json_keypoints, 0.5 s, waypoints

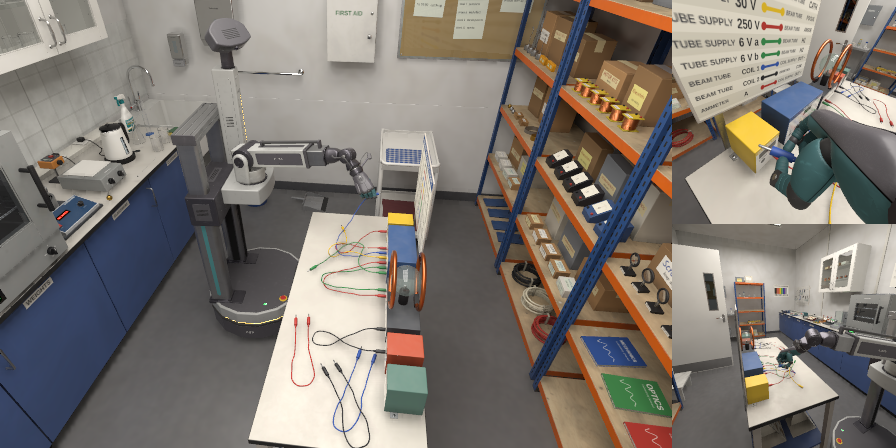R 689 -238 186, 44 16 -88, 29 -96 -3, 0, tips 19 37 104, 19 58 103, 7 33 70, -8 29 64, -17 31 56. Base. Camera 598 -1783 1152, -5 81 -59, 100 6 1
{"arm": {"points": [636.5, -257.3, 291.5, 686.5, -228.0, 186.0, 692.4, -247.1, 185.4], "thumb": [18.8, 36.6, 103.5], "index": [18.9, 58.4, 103.3], "middle": [6.6, 32.6, 69.8], "ring": [-7.9, 28.8, 64.1], "little": [-17.0, 31.1, 55.9]}, "base": [0.0, 0.0, 0.000]}

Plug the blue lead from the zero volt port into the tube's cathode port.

{"arm": {"points": [636.8, -256.9, 292.9, 687.0, -227.6, 187.4, 692.8, -246.7, 186.8], "thumb": [18.8, 39.6, 101.6], "index": [19.9, 54.4, 101.3], "middle": [6.6, 32.6, 70.8], "ring": [-8.1, 29.0, 63.5], "little": [-16.5, 31.1, 57.3]}, "base": [0.2, 0.0, 0.001]}
